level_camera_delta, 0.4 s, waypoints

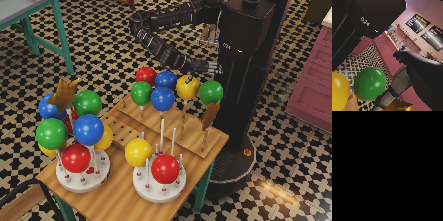R 190 864 973, 38 92 -1, 91 -37 18, 81, tips 13 -31 89, 18 110 90, 3 110 91, -11 108 90, -26 102 74. Base. Camera 1204, 3 74 67, 100 -4 0

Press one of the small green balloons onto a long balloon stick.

R518545500500500500500t500504504i500494505m500494504r500497504l502499501 B500500500
